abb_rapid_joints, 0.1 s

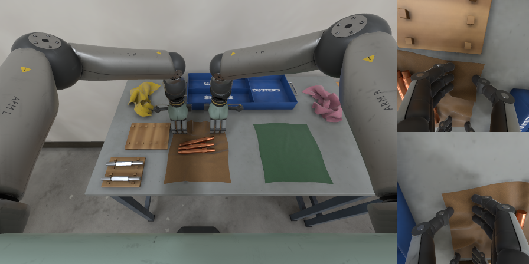R joints 101 9 -128 77 -57 18 -21, 593 -81 20, -1 -1 -100, -100 -1 1, 34, tips 0 -27 145, 23 25 147, 0 25 147, -23 25 147. L joints 95 12 -118 75 -65 12 -25, 593 79 18, 0 -1 -100, 100 1 0, 34, tips 0 27 145, 23 -25 146, 0 -25 146, -23 -25 146. Torso joints 767. Base. Head 0 54. Camera 129 0 624, 58 0 -82, 0 -100 0
T_ROB_R: MoveAbsJ [100.7,8.7,-128.1,76.9,-56.7,18.1,-20.8], vmax, fine, tool0;
T_ROB_R: g_MoveTo 34.1;
T_ROB_R: Set_thumb [0.0,-26.8,145.1];
T_ROB_R: Set_index [23.0,25.0,146.8];
T_ROB_R: Set_middle [0.0,25.0,146.8];
T_ROB_R: Set_ring [-23.0,25.0,146.8];
T_ROB_L: MoveAbsJ [95.4,11.9,-118.1,75.1,-64.6,12.0,-25.0], vmax, fine, tool0;
T_ROB_L: g_MoveTo 33.8;
T_ROB_L: Set_thumb [0.0,26.6,144.8];
T_ROB_L: Set_index [23.0,-24.8,146.4];
T_ROB_L: Set_middle [0.0,-24.9,146.3];
T_ROB_L: Set_ring [-23.0,-25.1,146.3];
Set_torso [767.3];
Set_base [0.0,0.0,0.0];
Set_head [0.0,54.4];

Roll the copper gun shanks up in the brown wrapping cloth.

T_ROB_R: MoveAbsJ [100.4,8.5,-128.2,76.5,-56.5,18.1,-20.9], vmax, fine, tool0;
T_ROB_R: g_MoveTo 34.6;
T_ROB_R: Set_thumb [0.0,-27.1,145.1];
T_ROB_R: Set_index [23.0,25.4,147.2];
T_ROB_R: Set_middle [0.0,25.4,147.2];
T_ROB_R: Set_ring [-23.0,25.4,147.2];
T_ROB_L: MoveAbsJ [95.2,12.0,-118.2,74.8,-64.4,12.0,-25.2], vmax, fine, tool0;
T_ROB_L: g_MoveTo 33.9;
T_ROB_L: Set_thumb [0.0,27.0,144.6];
T_ROB_L: Set_index [23.0,-25.5,146.5];
T_ROB_L: Set_middle [0.0,-24.8,146.4];
T_ROB_L: Set_ring [-23.0,-24.9,146.3];
Set_base [0.0,-0.1,0.0];
Set_head [-0.2,54.4];
